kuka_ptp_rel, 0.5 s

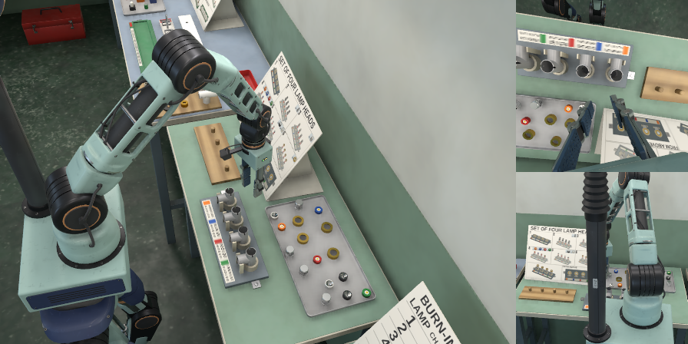R joints -12 40 17 108 -18 33 15, 461 210 115, 1 3 -100, -42 91 2, 40. Torso joints 436. Base. Camera 203 -697 1182, 20 65 -73, 97 -25 4

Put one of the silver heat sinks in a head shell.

PTP_REL {A1 8.60, A2 5.66, A3 6.40, A4 -6.87, A5 -6.54, A6 2.67, A7 -19.71}
